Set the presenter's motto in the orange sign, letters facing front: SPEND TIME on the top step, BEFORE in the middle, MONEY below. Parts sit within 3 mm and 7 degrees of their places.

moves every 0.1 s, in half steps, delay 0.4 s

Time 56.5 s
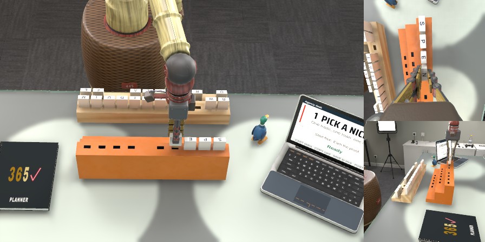C549 R508846533499600500501500400015e482752634

R498518501
R498512501
R498504501
R499496503
hold
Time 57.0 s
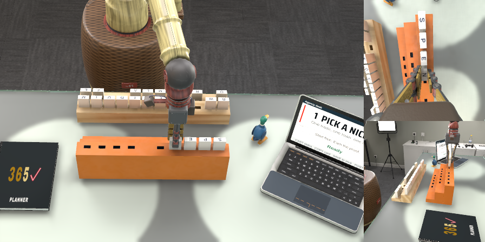C549 R508851534499600499501499400015e482753633

hold
R497496503
hold
hold
hold
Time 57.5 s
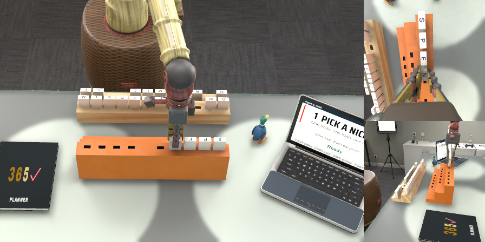C549 R508851533499600500501500400015e482754632

R497496503500500500510
R497496503500500500506
hold
hold
R497494503500500500509
R497484503
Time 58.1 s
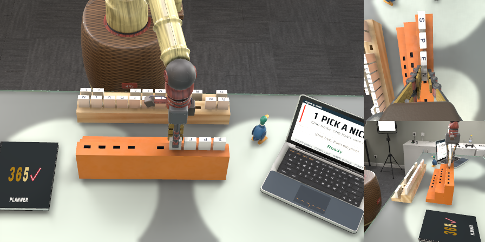C549 R508851534498600500501500400015e482753633

R498470501499500498500
R495456504
R490450513
R483450525
R474454535
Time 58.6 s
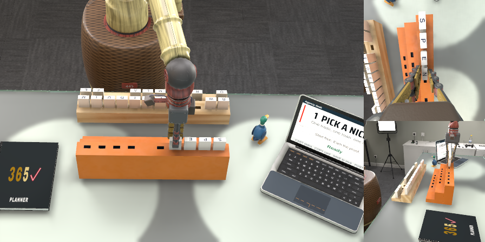C549 R508848534499600500501500400021e482752633

R464468546
R454488559
R443508570
R438520577
R435526581
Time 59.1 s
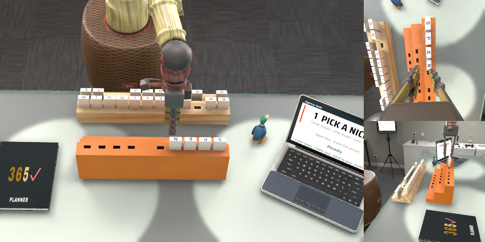C549 R504837540499600499501499400028e478745642

R435526581
R437526580
R437526580
R437526580
R437526580
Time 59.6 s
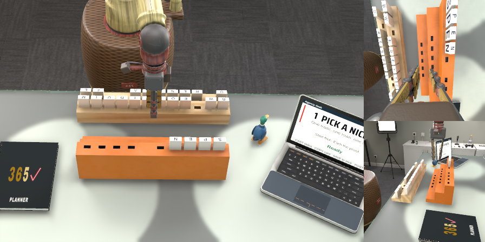C549 R488843560500600499501499400028e471736658

R441532576
R446538567
R456540554
R466536541
R477532527
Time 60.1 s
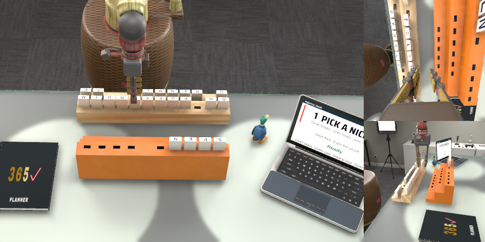C549 R474850579500600499501499400028e466732671

R486526517
R492514508
hold
hold
hold
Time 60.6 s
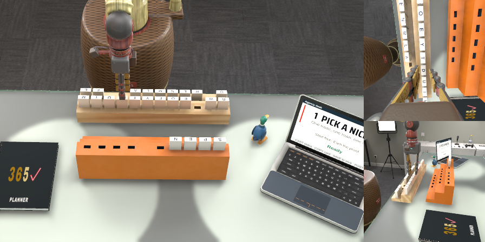C549 R465860590500600500501500400028e463732678

R499506503
R499518503
R499524503
R498522501500500500495
R496520502
R497518503498500501480
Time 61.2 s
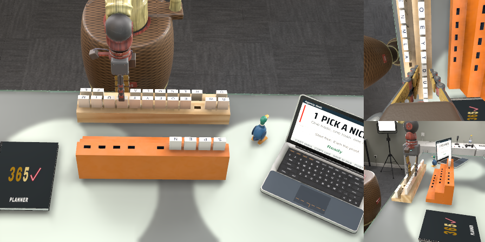C549 R465863591499600500501500400028e463732677

R497512503
R499504503
hold
hold
R498482501
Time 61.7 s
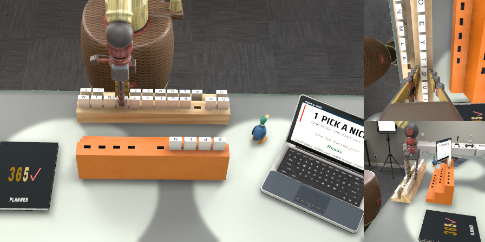C549 R465869591499600500501500400019e463734673

R499464503
R499440503
R499426503
R506416489
R516420476
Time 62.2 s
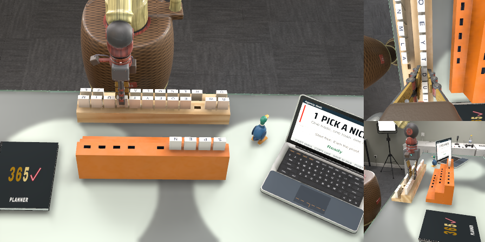C549 R465867590499600499501499400015e463734674

R527430456
R535446439
R544466422
R552478410
R556486404
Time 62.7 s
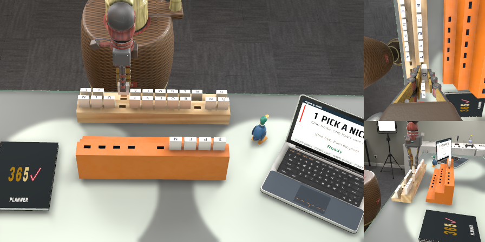C549 R467848587499600499501499400015e464730681

R557486401
R556486404
R554486404
R549496411
R544508422
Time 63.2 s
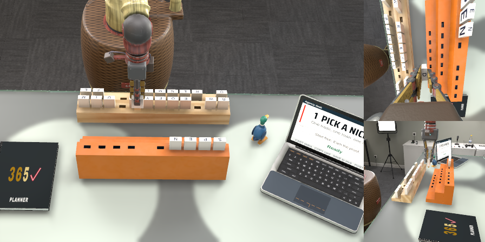C549 R482841561498600501501501400015e469736659

R536514437
R527516451
R516516471
R507516486
R500508496
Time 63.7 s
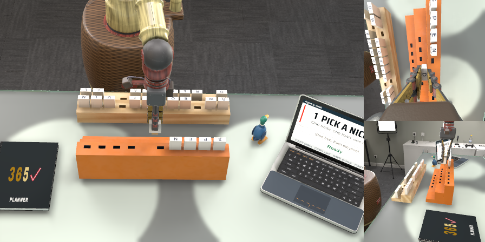C549 R494841540498600500501500400015e474745643

hold
hold
hold
R499508503
R499516503
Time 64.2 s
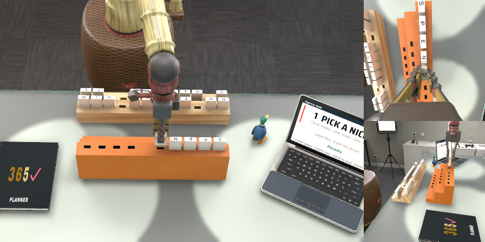C549 R497846533499600499501499400015e477750635

R497520503
R497518503
R497522503
R497524503
R498518501
hold
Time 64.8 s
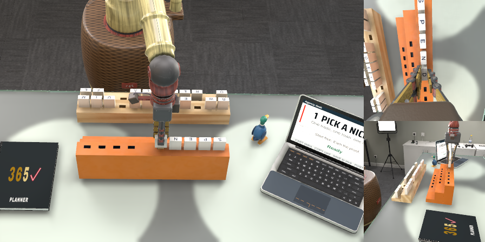C549 R497848533498600499501499400015e477751634

R499506503
R497498503
R497496503
hold
hold
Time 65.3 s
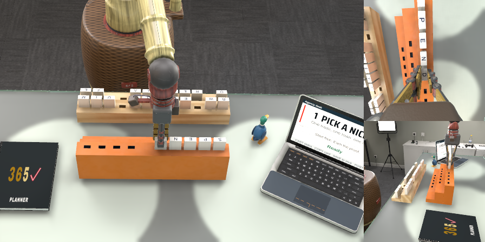C549 R497851533499600499501499400015e477752633

R497496503499500498510
R497496503499500498506
hold
hold
hold
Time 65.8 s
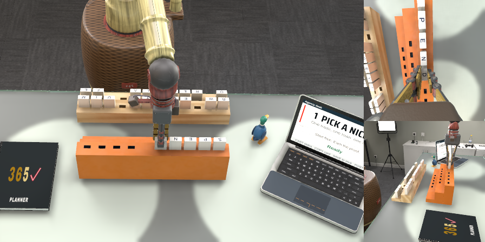C549 R497851533499600500501500400015e477752634

hold
hold
hold
R499490503500498500507
R499476503
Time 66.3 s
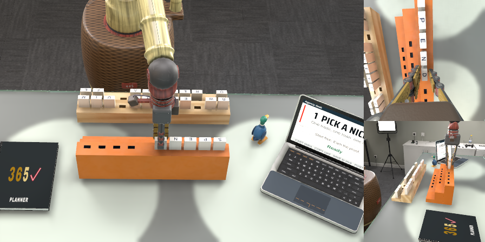C549 R497851533499600499501499400021e477751634

R498460505500500500500
R494450511
R488450523
R483454536
R479466553
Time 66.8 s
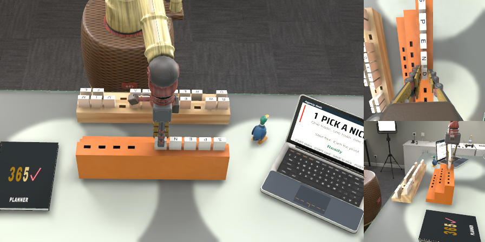C549 R497848533499600499502499400021e477751634

R473486568
R467506580
R462522588
R461530591
R460532594
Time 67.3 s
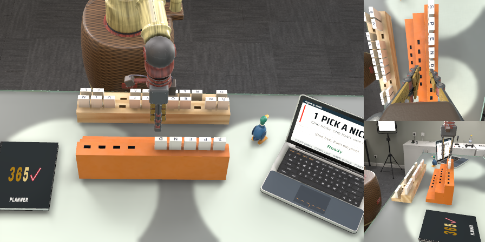C549 R494838542499600499502499400028e475744643

R461532596
R461532596
R463534590
R465540581
R470544567
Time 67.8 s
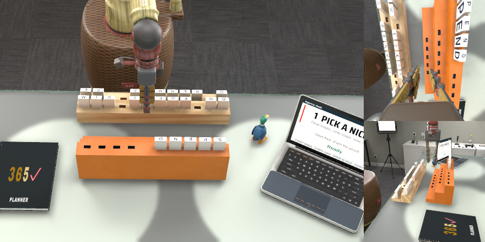C549 R485845565499600499502499400028e470736661

R476542554
R482534538
R489528524
R495518513
R496508506
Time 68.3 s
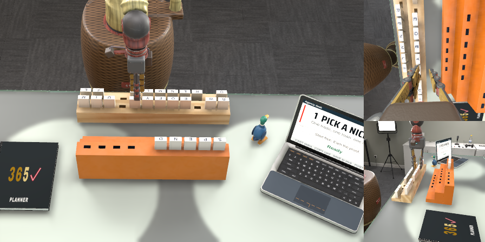C549 R477857587499600499502499400028e466732677

hold
hold
hold
R499506503
R499516503
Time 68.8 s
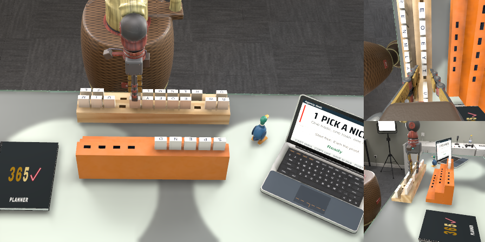C549 R475862591499600500502500400028e466732677

R496522502
R496520502500500500495
R496520502
R499520503500500500480
R497514503
R497506503
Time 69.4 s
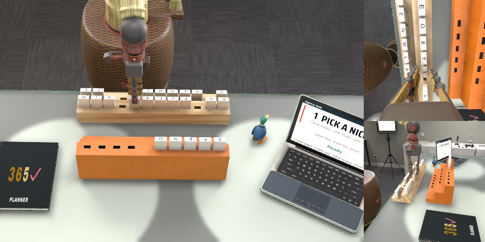C549 R475866591499600500502500400028e466733675

hold
hold
hold
R498496501
hold
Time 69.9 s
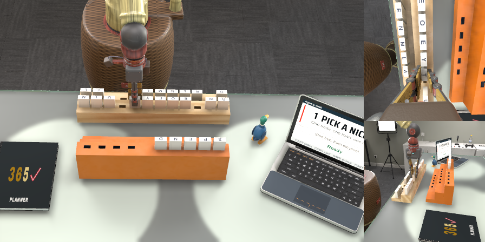C549 R475870591499600500502500400016e466734673

hold
hold
R497482503
R497466503
R499446503
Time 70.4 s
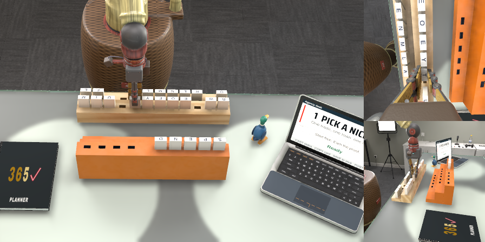C549 R475870591499600500502500400015e466734672

R498436501
R500424489
R498424475
R498434455
R499448437
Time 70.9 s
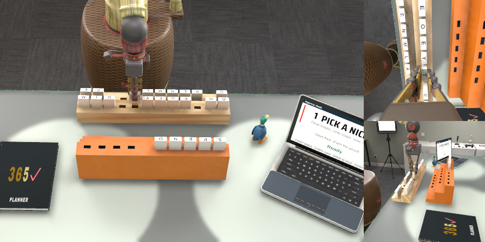C549 R475862591499600500502500400015e466733676

R499464418
R499476407
R498482400
R498480400
R498480400
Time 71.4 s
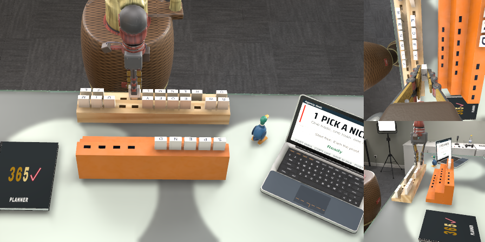C549 R476846579499600500502500400015e466731676

R498482405
R498492411
R498504420
R496512436
R497512453
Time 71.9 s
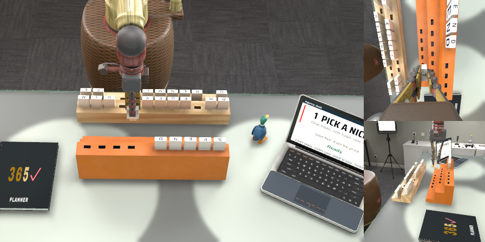C549 R476841552499600501502501400015e467738655

R497514473
R499516487
R498510496
R498502501
hold
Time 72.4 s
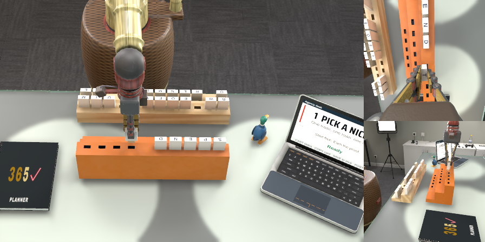C549 R475844534499600501502501400015e468747638

hold
R497506503
R497516503499500498500
R497520503
R496518502
R497520503
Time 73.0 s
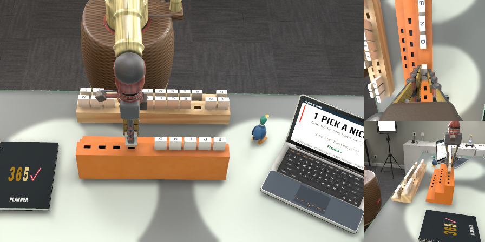C549 R475846533499600500502500400015e468749636

R499524503
R498520501
R498512501
R497504503
R497498503
